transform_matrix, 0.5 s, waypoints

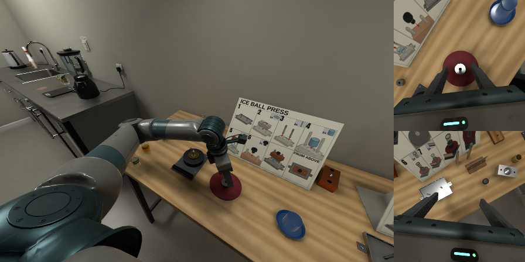R 427 -505 211, 28 -20 -94, -59 -81 0, 128. L 495 134 69, 21 -24 -95, -77 -64 0, 70. Base. Head 33 38. Camera 127 45 580, 66 43 -61, 54 -84 0
right matrix: 0.756 -0.593 0.278 0.427 -0.558 -0.805 -0.201 -0.505 0.343 -0.004 -0.939 0.211; gripper: 0.128
left matrix: 0.605 -0.769 0.206 0.495 -0.730 -0.639 -0.243 0.134 0.319 -0.004 -0.948 0.069; gripper: 0.070
base: 0.000 0.000 0.000
head: 0.576 0.656

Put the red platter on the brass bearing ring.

right matrix: 0.756 -0.593 0.279 0.427 -0.557 -0.805 -0.202 -0.505 0.344 -0.002 -0.939 0.211
left matrix: 0.604 -0.769 0.208 0.495 -0.729 -0.639 -0.246 0.133 0.322 -0.003 -0.947 0.061
